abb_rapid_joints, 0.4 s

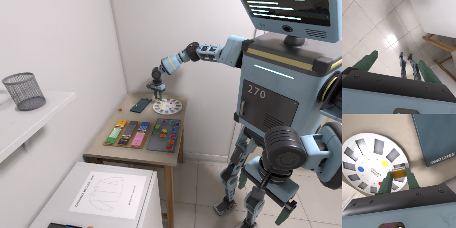R joints 29 86 -56 60 105 -59 -56, 246 -745 59, -1 1 -100, 41 -91 -1, 35. L joints 107 48 -98 97 -83 89 -132, 471 274 288, 0 0 -100, 0 -100 0, 110. Torso joints 519. Base. Camera 819 390 786, -42 -70 -57, -85 53 -3
T_ROB_R: MoveAbsJ [28.8,85.7,-56.3,59.8,105.3,-59.3,-55.7], vmax, fine, tool0;
T_ROB_R: g_MoveTo 35.4;
T_ROB_L: MoveAbsJ [107.0,48.4,-98.1,96.7,-83.4,88.7,-132.2], vmax, fine, tool0;
T_ROB_L: g_MoveTo 110.0;
Set_torso [519.2];
Set_base [0.0,0.0,0.0];

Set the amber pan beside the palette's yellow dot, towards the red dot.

T_ROB_R: MoveAbsJ [28.6,84.2,-56.3,58.1,104.8,-58.7,-56.4], vmax, fine, tool0;
T_ROB_R: g_MoveTo 33.2;
Set_base [-0.1,0.0,0.0];
